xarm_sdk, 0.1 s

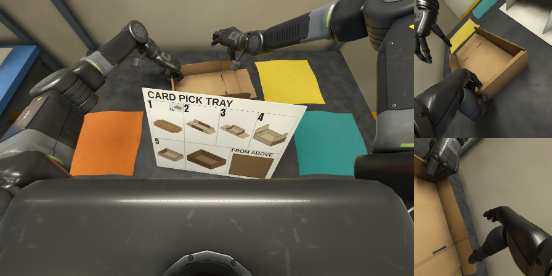R 662 -72 115, 47 7 -88, 57 74 36, 96, tips 15 -12 123, 21 106 124, 4 106 125, -13 106 122, -28 105 102. L 573 155 36, 0 5 -100, -1 100 5, 1, tips 20 -35 106, 19 -56 106, 6 -46 61, -10 -43 56, -22 -42 51. Base. Head 0 66. Camera 60 1 573, 39 0 -92, 0 -100 0
right.set_servo_cartesian([662.4, -71.7, 114.6, 157.7, 18.0, 135.3])
right.set_gripper_position(850)
right.move_thumb(14.9, -12.5, 122.9)
right.move_index(21.2, 106.2, 124.0)
right.move_middle(4.0, 105.9, 125.2)
right.move_ring(-12.7, 106.4, 121.9)
right.move_little(-28.0, 104.5, 102.1)
left.set_servo_cartesian([572.6, 155.3, 35.5, 177.4, 0.3, -179.5])
left.set_gripper_position(6)
left.move_thumb(19.8, -34.9, 106.4)
left.move_index(18.9, -55.6, 105.8)
left.move_middle(6.1, -45.7, 60.9)
left.move_ring(-9.9, -43.3, 55.6)
left.move_little(-21.6, -42.0, 50.6)
base.move(0.0, 0.0, 0.0)
head.move(0.0, 66.0)

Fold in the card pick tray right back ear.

right.set_servo_cartesian([699.1, -86.2, 114.8, 155.5, 19.3, 128.6])
right.move_thumb(15.0, -11.8, 123.1)
right.move_index(21.2, 106.2, 124.2)
right.move_middle(4.0, 106.1, 125.1)
right.move_little(-28.1, 104.7, 102.2)
left.set_servo_cartesian([571.5, 155.5, 28.7, 177.3, 0.0, -179.9])
left.set_gripper_position(1)
left.move_thumb(19.8, -57.0, 90.8)
left.move_index(22.9, -38.5, 93.1)
left.move_middle(6.0, -45.6, 62.8)
left.move_ring(-10.0, -43.5, 55.4)
left.move_little(-21.2, -41.9, 50.5)
base.move(0.1, -0.1, 0.0)
